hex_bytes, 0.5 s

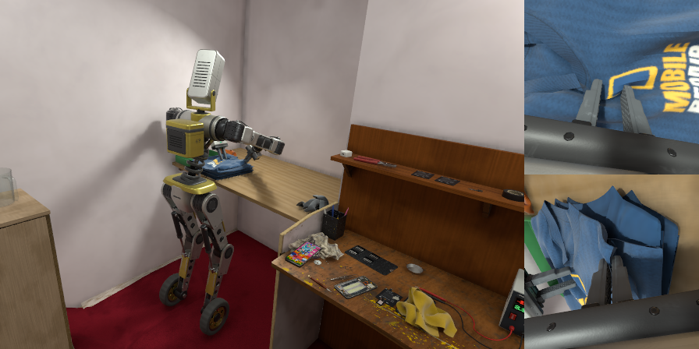R -73 589 2028, -51 77 39, 60 64 -48, 4. L -233 595 2074, 36 87 -35, -70 0 -72, 25. Base. Camera 1492, 2 32 95, 100 -6 0

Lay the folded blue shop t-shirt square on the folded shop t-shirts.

8007BD810800800800D1E8027FF7FB800800800C5B800800800
